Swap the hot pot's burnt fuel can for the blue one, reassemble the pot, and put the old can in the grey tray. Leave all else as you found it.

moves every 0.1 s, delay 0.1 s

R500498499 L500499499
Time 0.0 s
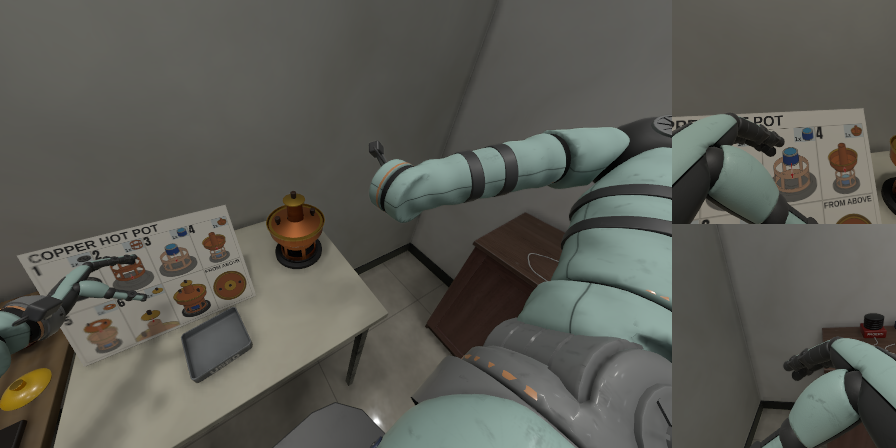C540 R536564362474562574594499534080t513490603i518589604m503590605e596523316 L406592316552564557562517424081t513510603i518411604m503411605e393600206 E464538

E510501
E535505
E568509
R500499498 E599513
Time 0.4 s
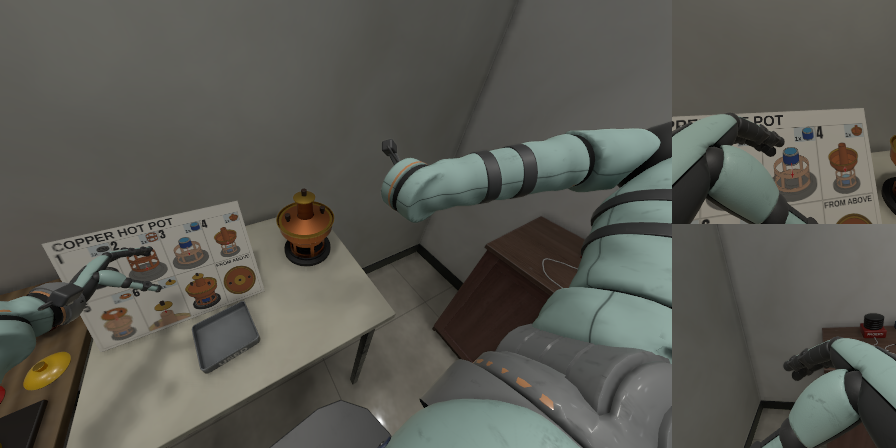C541 R553564357483562577597499523080t513490603i518589604m503590605e606522303 L418591328559564550552517416081t513510603i518411604m503411605e391600220 E471539

E617516
E619516
E602514
E570509
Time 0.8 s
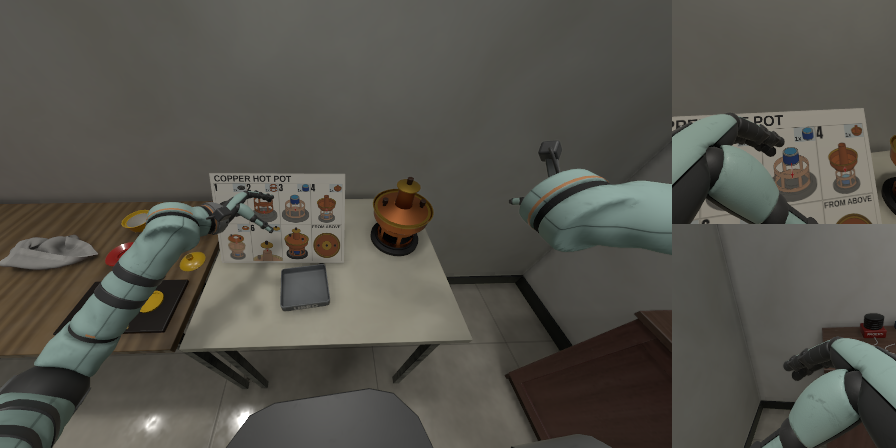C546 R607563318522562575596499473080t513490603i518589604m503590605e628521245 L475590356575564516506517402081t513510603i518411604m503411605e401599275 E499542

hold
hold
hold
hold
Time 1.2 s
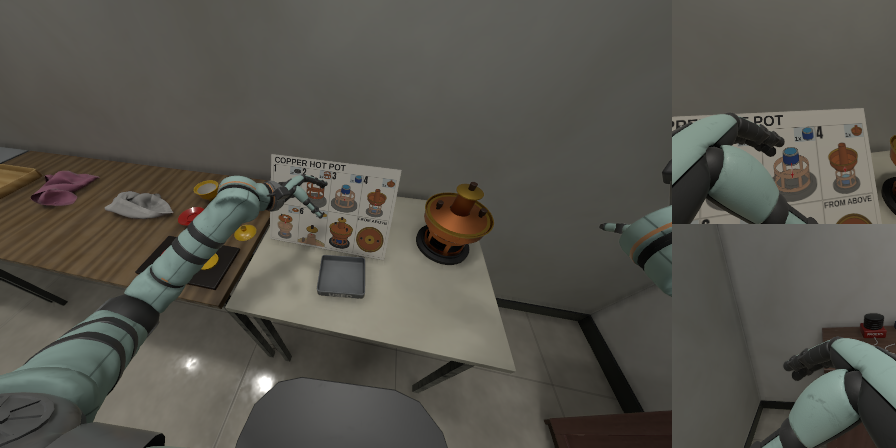C547 R618562303531562572592499461080t513490603i518589604m503590605e629520229 L491590359577564506493517402081t513510603i518411604m503411605e407598287 E507543

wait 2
L499497499
L499493503499499500500
L499488508498497500500
L498482514497494501500
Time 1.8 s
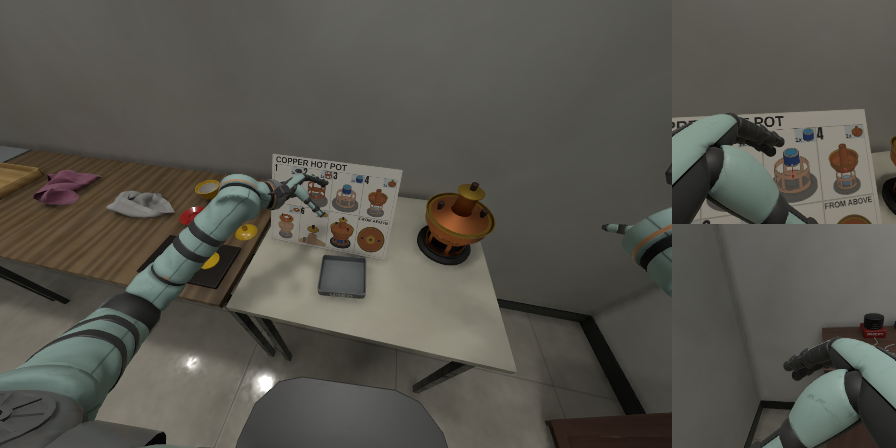C547 R618562303531562572592499461080t513490603i518589604m503590605e629520229 L491588360577564506494516401081t513510603i518411604m503411605e408597290 E507543

L498477519496492502500
L498475520494489502500
L498475519492486502500
L499477516492485502500
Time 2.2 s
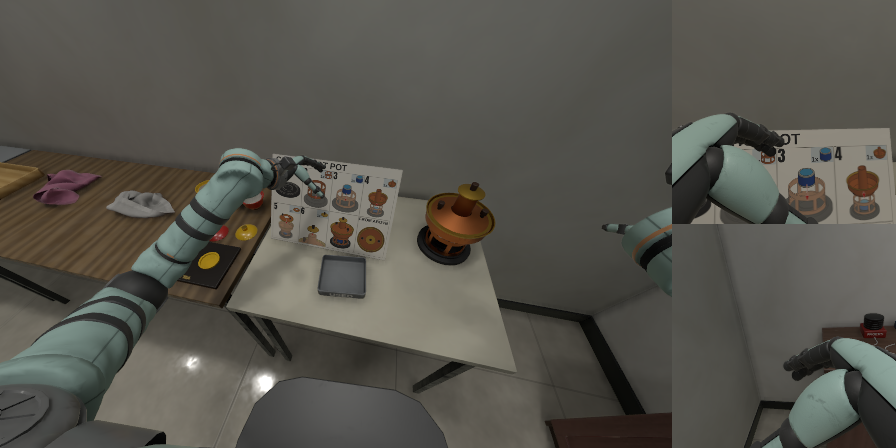C547 R618562303531562572592499461080t513490603i518589604m503590605e629520229 L491579368574567511508508401081t513510603i518411604m503411605e412588299 E507543

L499480514492485503500
L498482513491485503500
L499482512491485502500
L499482512492485503500
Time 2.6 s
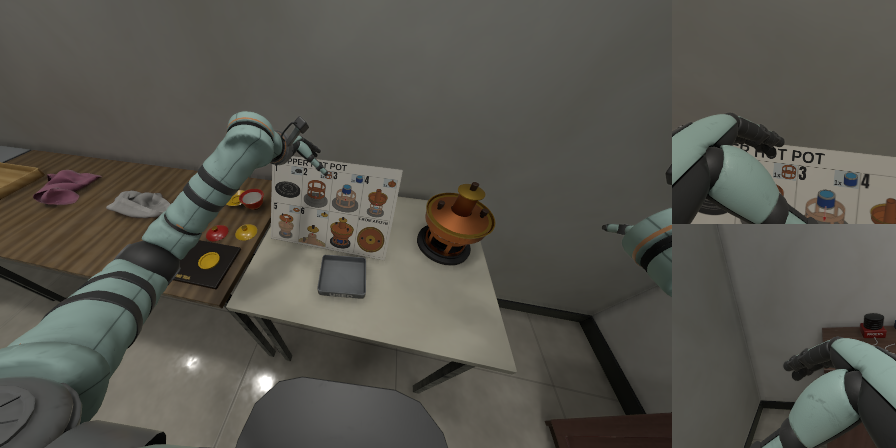C547 R618562303531562572592499461080t513490603i518589604m503590605e629520229 L490571376568571518530495405081t513510603i518411604m503411605e419579308 E507543

L499482512492485503500
L499482513492485502500
L499481514492485502500
L499478516492486503500
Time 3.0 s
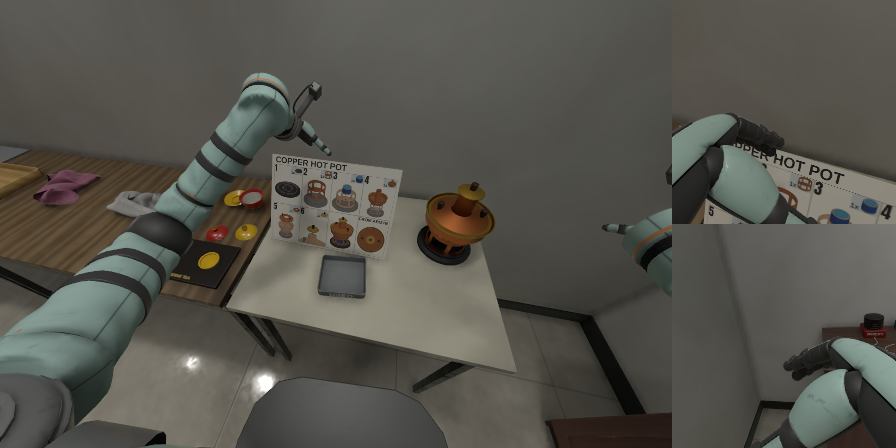C547 R618562303531562572592499461080t513490603i518589604m503590605e629520228 L490564382561576523551484416081t513510603i518411604m503411605e428567314 E507543

L498476519492486503500
L499475519493488502500
L499476518495491502500
L498480515497494501500
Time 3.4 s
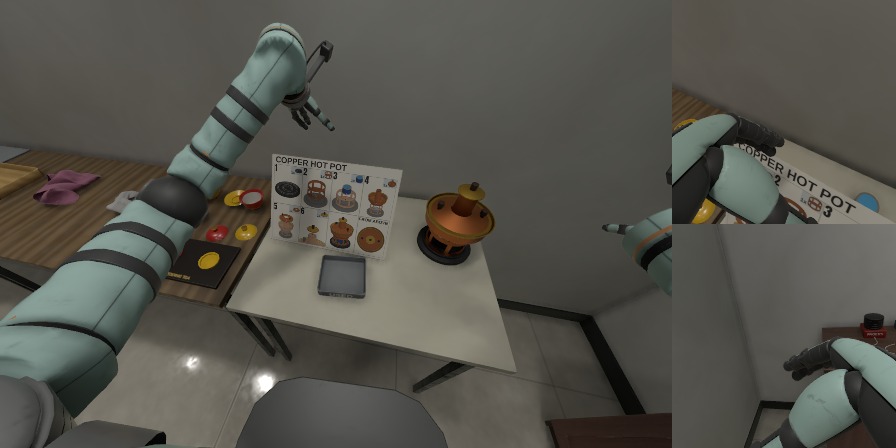C547 R618562303531562572592499461080t513490603i518589604m503590605e629520228 L489554391553581524567477429081t513510603i518411604m503411605e439552318 E507543

L498486510499497500500
L498493504
L498497500501499500500
hold
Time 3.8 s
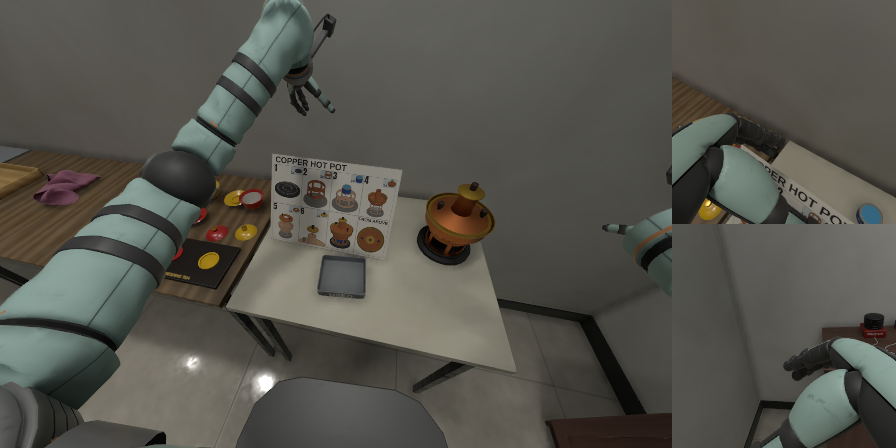C547 R618562303531562572592499461080t513490603i518589604m503590605e629521228 L489550395551582524570476433081t513510603i518411604m503411605e442548319 E507543

hold
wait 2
L498498498
L497498497
hold
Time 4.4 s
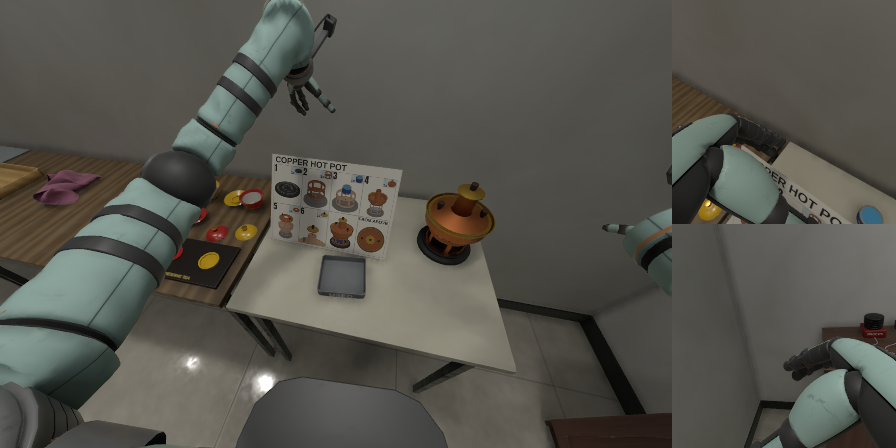C547 R618562303531562572592499461080t513490603i518589604m503590605e629521228 L489549395551582525571477433081t513510603i518411604m503411605e442548319 E507543

hold
hold
L499498499 B500497500
B502486502
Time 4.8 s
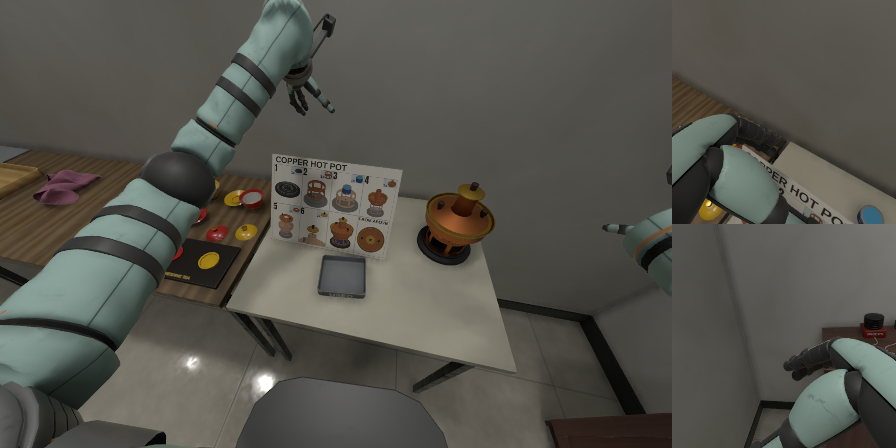C547 R618562303531562572592499461080t513490603i518589604m503590605e630521228 L489549394551582525571476433081t513510603i518411604m503411605e442548319 E507543

B505470505
B507457506
B507451507
B507451507
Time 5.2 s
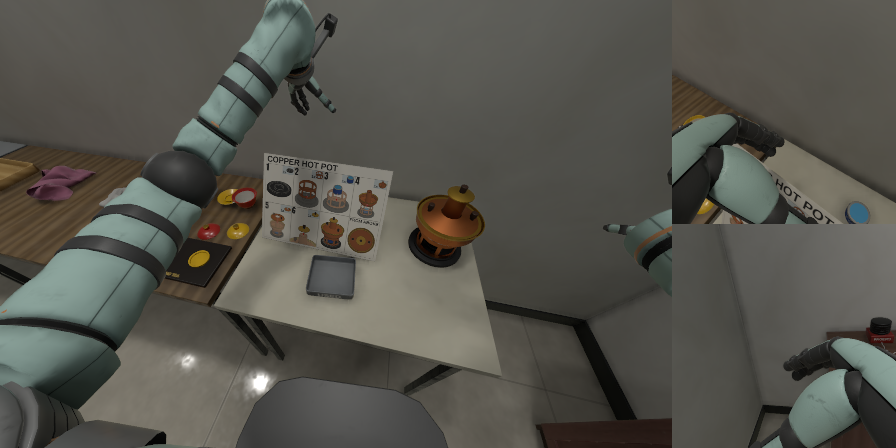C547 R619562303531562572592499461080t513490603i518589604m503590605e631521228 L490550395551582525570476433081t513510603i518411604m503411605e444547319 E507543

R500498498 B506458506
B504471504
B502487502
hold
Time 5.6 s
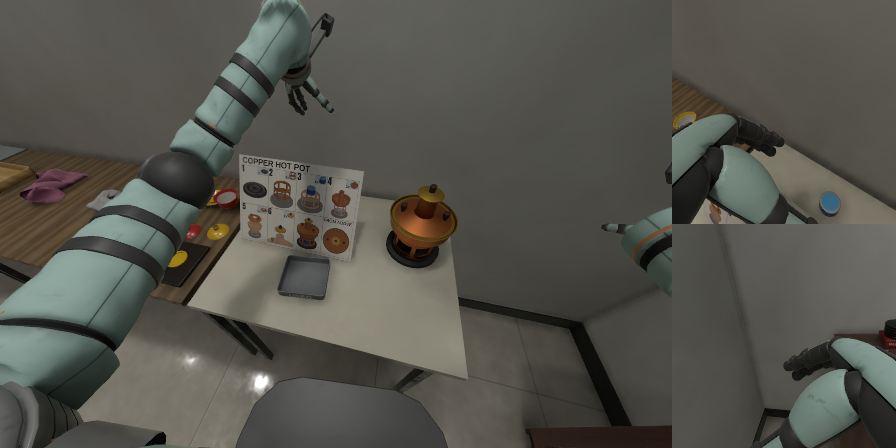C547 R616563303531562572592499461080t513490603i518589604m503590605e625520229 L487549394551582525571477433081t513510603i518411604m503411605e437548319 E507543

hold
hold
hold
hold
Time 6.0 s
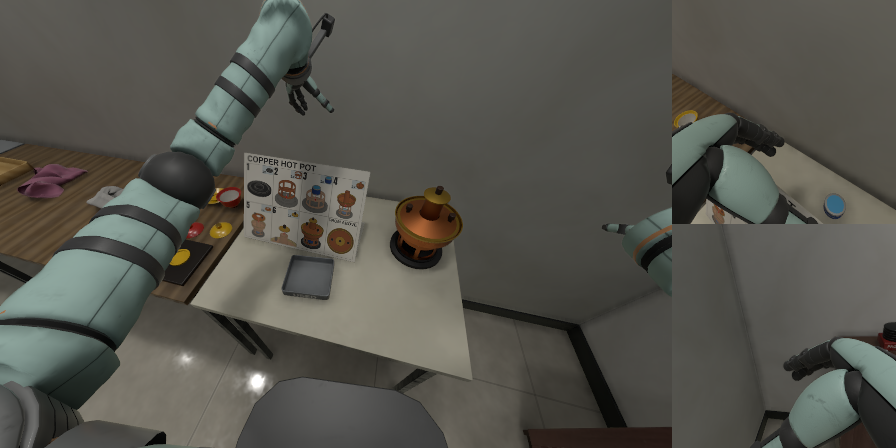C547 R618562303532562572592498461080t513490603i518589604m503590605e631521228 L489549394552582525570476433081t513510603i518411604m503411605e443548319 E507543

hold
hold
hold
hold
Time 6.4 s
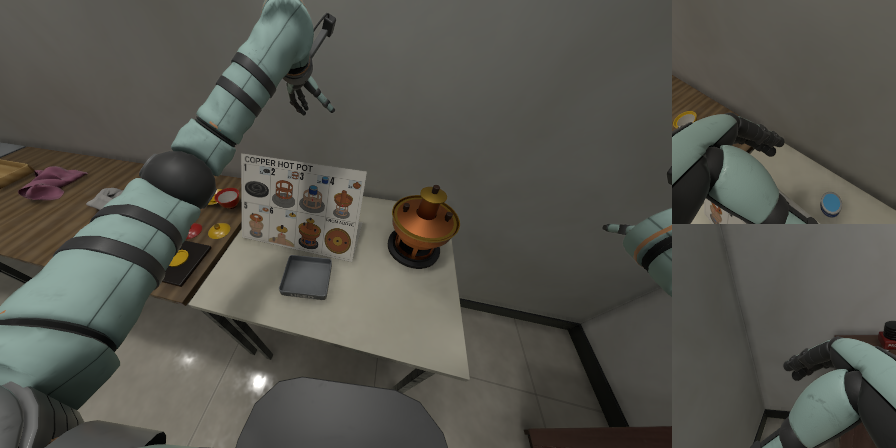C547 R618562303531562572592499461080t513490603i518589604m503590605e629520228 L489549394551582525571477433081t513510603i518411604m503411605e441548319 E507543

hold
Ri499500500m500496500
Ri498500500m500476497
Ri496500500m501455480
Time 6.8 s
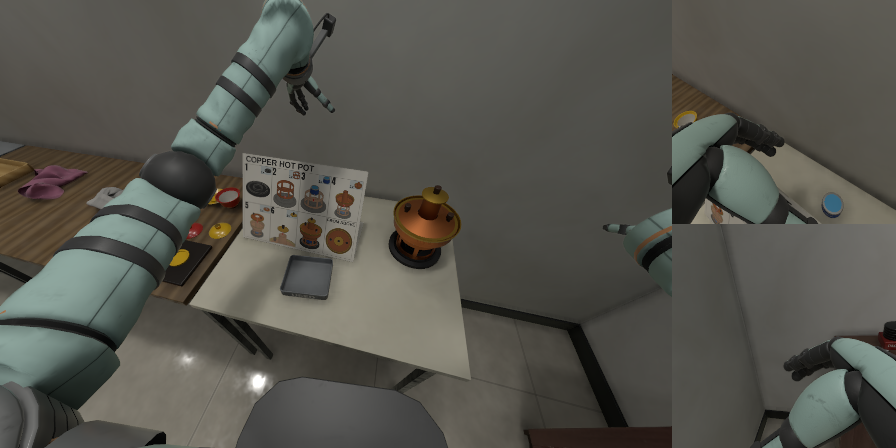C547 R618562303531562572592499461080t513490603i517589604m503581605e629521228 L489549394551582525571477433081t513510603i518411604m503411605e442548319 E507543

Ri496500500m501456466
Rm501474463
Rm500491477
Rm501498491
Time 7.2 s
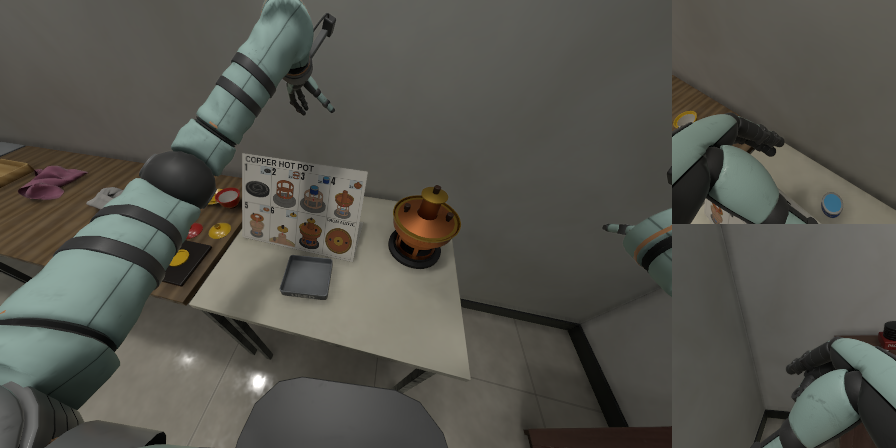C547 R618562303531562572592499461060t513489603i513588604m505537566e629521228 L489549394551582525571476433081t513510603i518411604m503411605e442548319 E507543

Rm501499497
hold
R500498498501501501500
R502498498504503502500m500500499
R504497497509506504500
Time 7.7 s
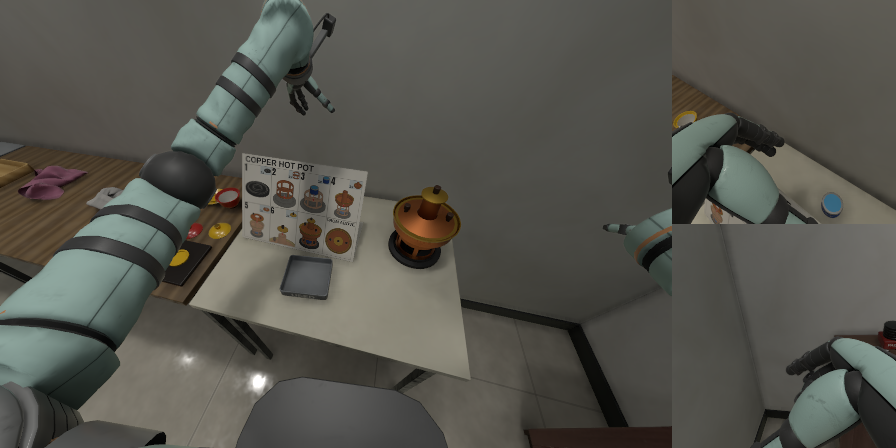C547 R618562303531561572592500460060t513489603i513588604m506536563e629521228 L489549394551582525571477433081t513510603i518411604m503411605e442548319 E507543

R507496495515510508500
R511496494520514511500
R514496492524517513500
R516497490529520515500
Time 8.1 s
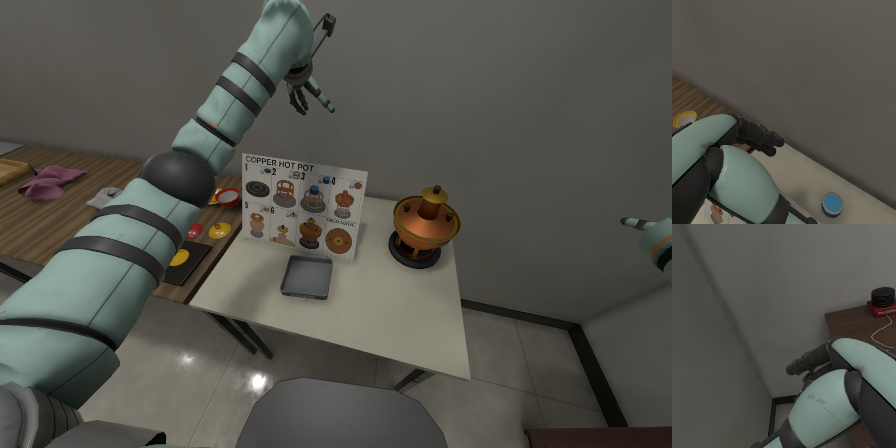C547 R623561302538547580582524448060t513489603i513588604m506536562e631524223 L489549394551582525571476433081t513510603i518411604m503411605e442548319 E507543

R518498488533524517500
R519501486536527520500e505516483
R519505484539530522500e506521482
R518509483542532524500e504523483
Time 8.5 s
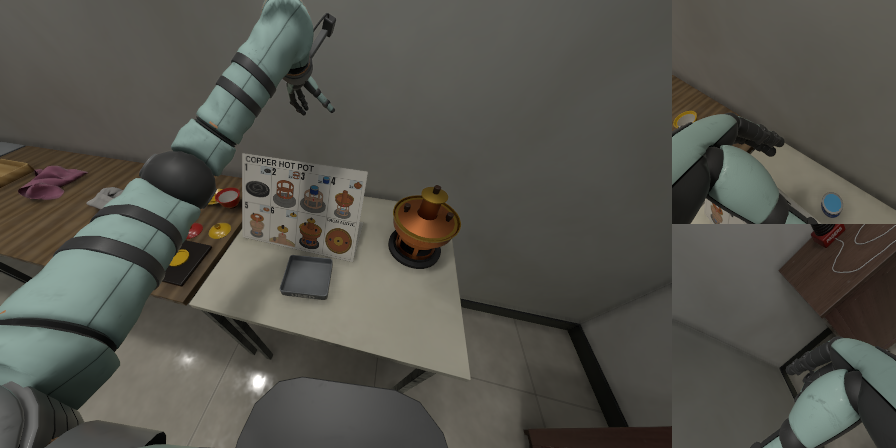C547 R632561296559518579547572448060t513489603i513588604m506536562e633531215 L489549394551582525571476433081t513510603i518411604m503411605e442548319 E507543

R516513483544535527500e503525483
R512518483545537529500e502528485
R507524485545539530500e502532486
R502528489545540532500e500532489
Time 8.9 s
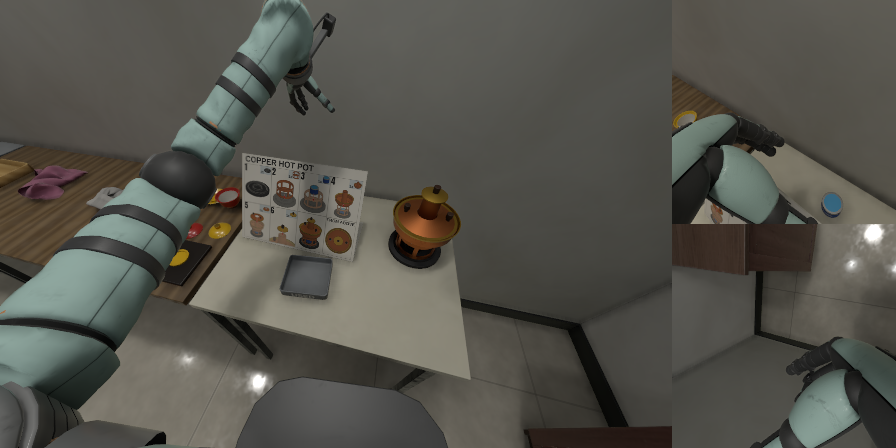C547 R640568288590507543493600499060t513489603i513588604m506536562e634544207 L489549395551582525571477433081t513510603i518411604m503411605e442548319 E507543

R496531493544541534500e498535491 Le501501500
R490532498542541536500e497539493
R484532504540541537500e496539496
R479531510538540538500e494539499
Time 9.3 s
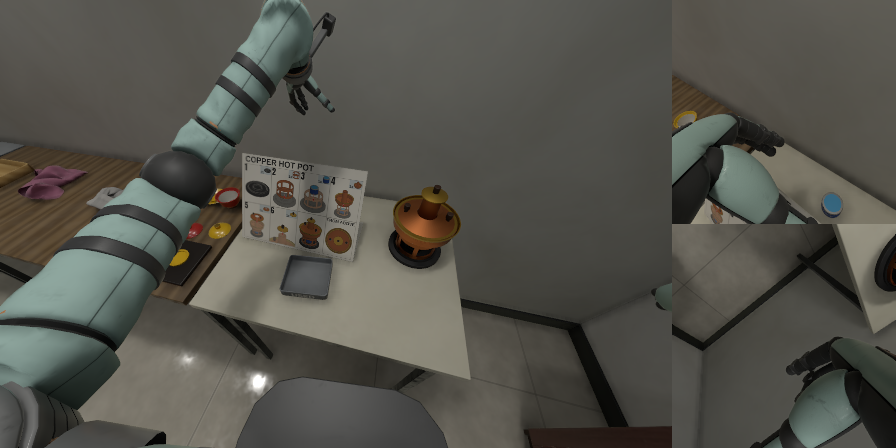C547 R638584285590544499470563571060t513489603i513588604m506536562e632561204 L489549395551582525571477433081t513510603i518411604m503411605e442548319 E507543

R474527515535539539500e492540504
R471523519532537539500e491537505
R469519521528534538500
R469514523524531537500
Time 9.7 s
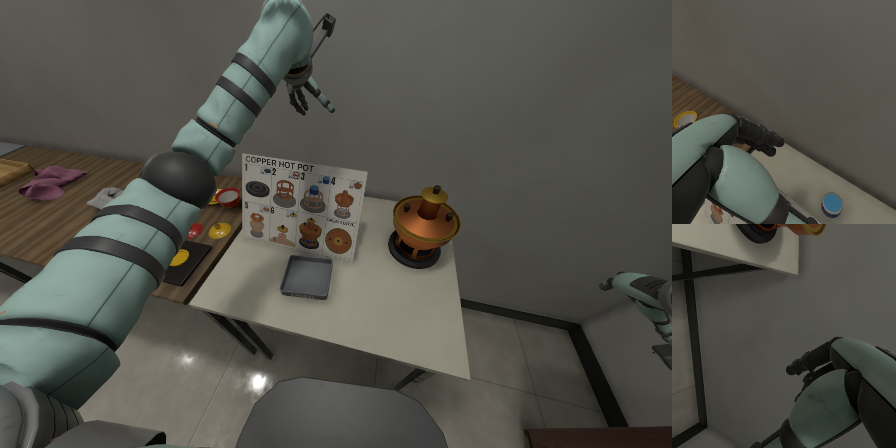C547 R625598293545589492503508600060t513489603i513588604m506536562e629576207 L489549395551582525571477433081t513510603i518411604m503411605e442548319 E507543

R470509523521528536500
R471505522518525533500e489526510
R473502520515522530500e490521510
R477500517512519527500e491519510
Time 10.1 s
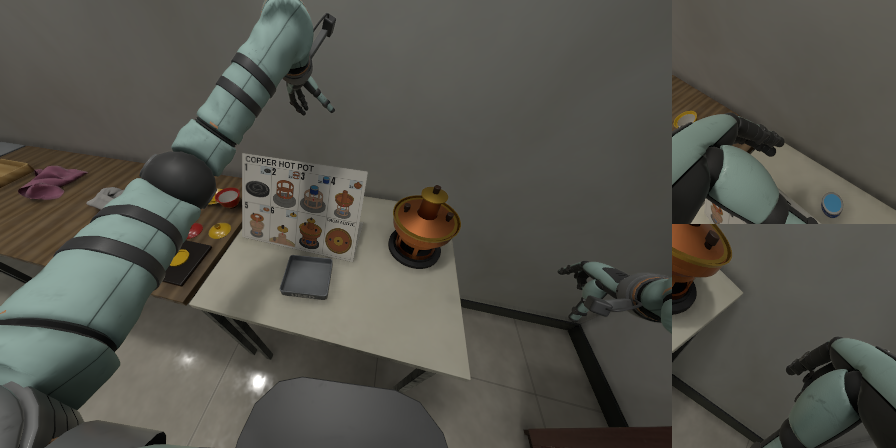C547 R611602304494599512545491589060t513489603i513588604m506536562e624588211 L489549395551582525571477433081t513510603i518411604m503411605e442548319 E507543

R480499514510515523500e491516509
R484497512507511517500e494512508
R488497508505508512500e495508506
R492498504503505508500
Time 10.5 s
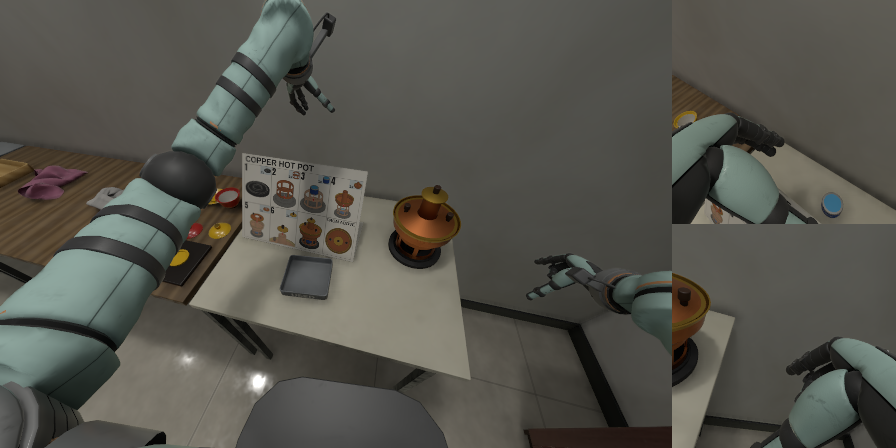C547 R602602311468590529564498576060t513489603i513588604m506536562e621593214 L489549394551582525571477433081t513510603i518411604m503411605e442548319 E507543

hold
hold
R499498499500500500500
hold
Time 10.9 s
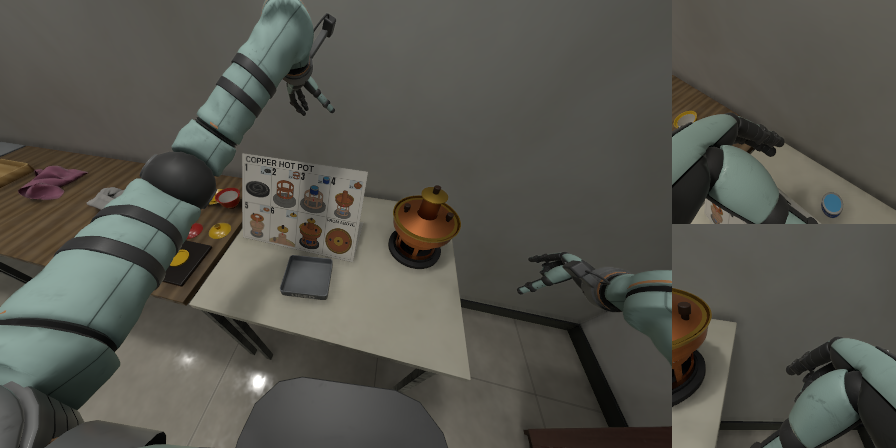C547 R601602312464588532567500574060t513489603i513588604m506536562e621594215 L489549395551582525571477433081t513510603i518411604m503411605e442548319 E507543

L500499498
L505502494
L510506489501501499500
L517509483502502498500
L523512477503502497500
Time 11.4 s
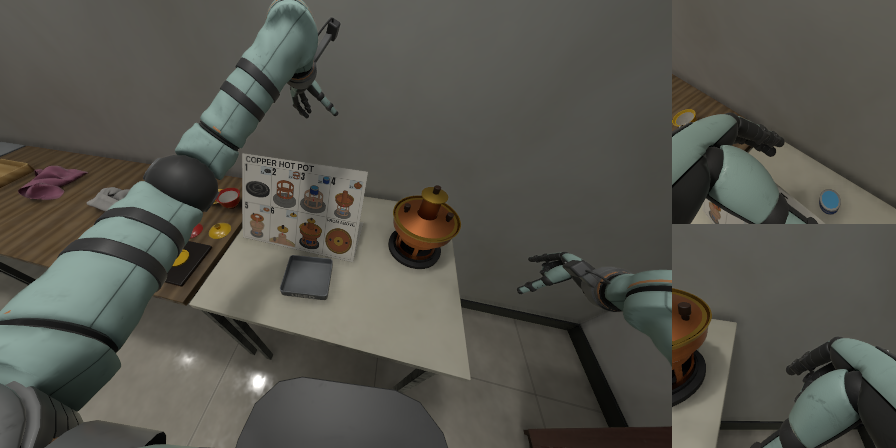C547 R601602312464588531567500574060t513489603i513588604m506536562e621594215 L493552391552581526570477432081t513510603i518411604m503411605e442552319 E507543

L527514471505503496500
L529516467506505495500
L531517465508506493500
L532518466509507492500
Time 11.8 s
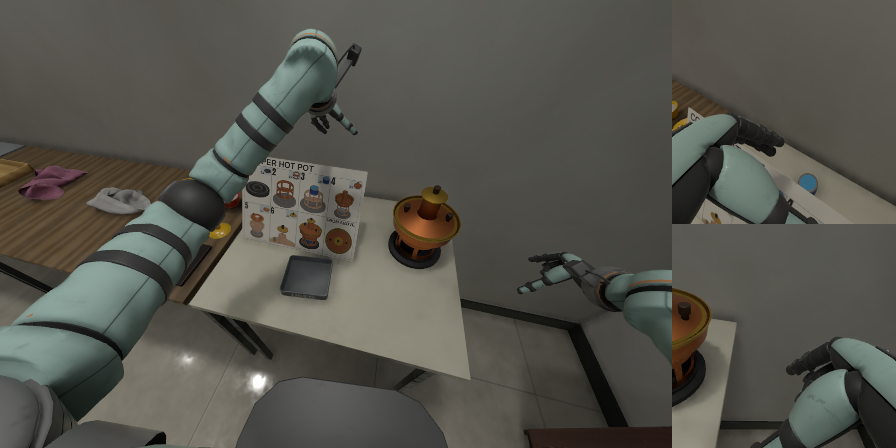C547 R601602312464588531567500574060t513489603i513588604m506536562e621594215 L505559379559575529564479427081t513510603i518411604m503411605e441564317 E507543

L531520469510509491500
L531522472511509491500
L531524477512509490500
L532526481512509490500e497525489
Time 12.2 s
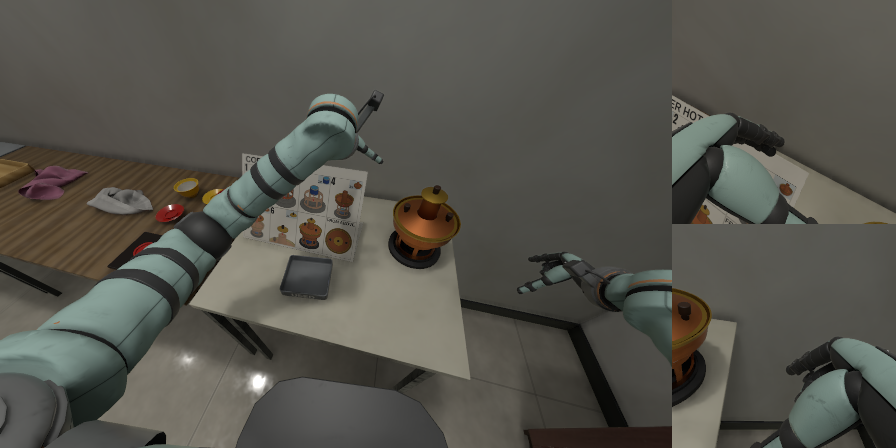C547 R601602312464588531567500574060t513489603i513588604m506536562e621594215 L520568366572562533552484416081t513510603i518411604m503411605e441579312 E507543

L533528485512509490500
L534531489511509491500
L534533494510508492500e512525485
L534534499508507493500e518524484
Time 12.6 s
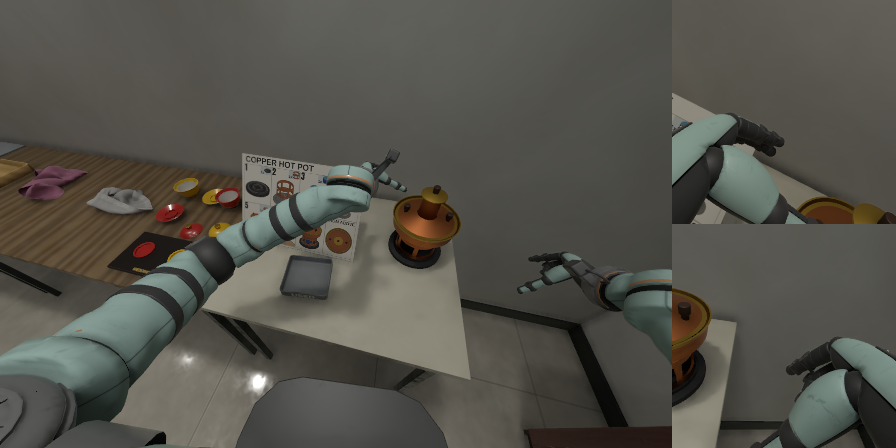C547 R601602312464588531567500574060t513489603i513588604m506536562e621594215 L536581361583545532539493408081t513510603i518411604m503411605e443589306 E507543

L533534503506505494500e520515488
L529533506505503496500e520507493
L523527508504502497500
L517520508502501498500
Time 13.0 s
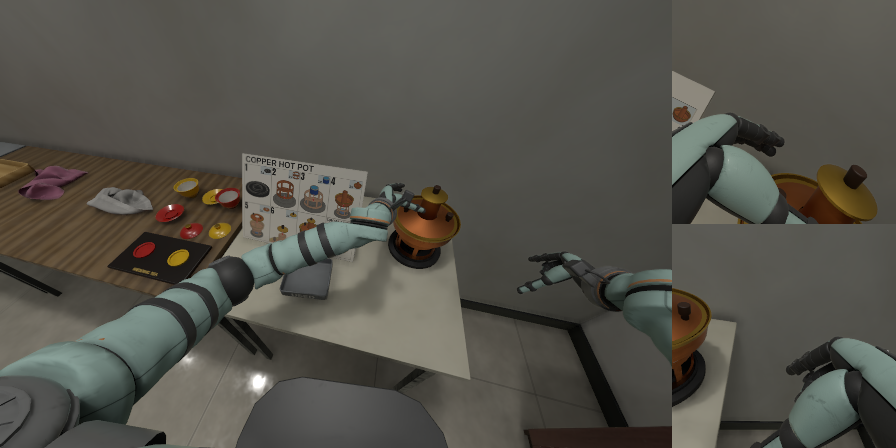C547 R601602312464588531567500574060t513489603i513588604m506536562e621594215 L551596362589536529532499405081t513510603i518411604m503411605e452594302 E507543

R499498499 L512512506501501499500
L508505504
L503501502
hold
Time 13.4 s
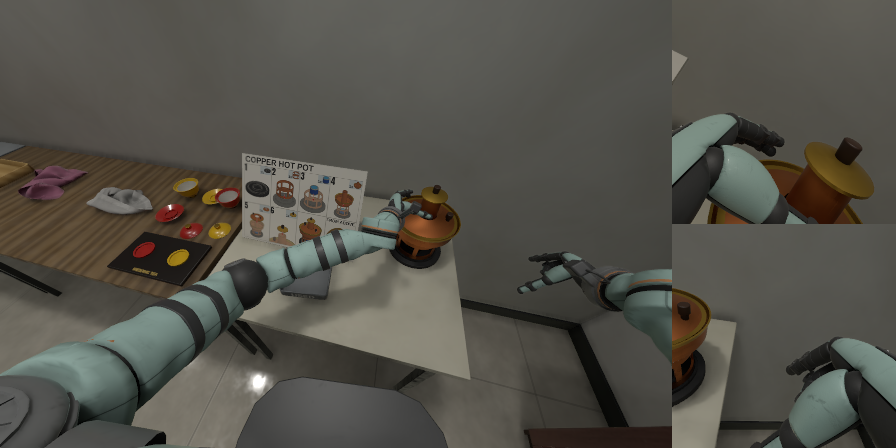C547 R601602312464588531567500574060t513489603i513588604m506536562e621594215 L556601365590534528530500405081t513510603i518411604m503411605e456593301 E507543

hold
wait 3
L499497500
hold
L499498500
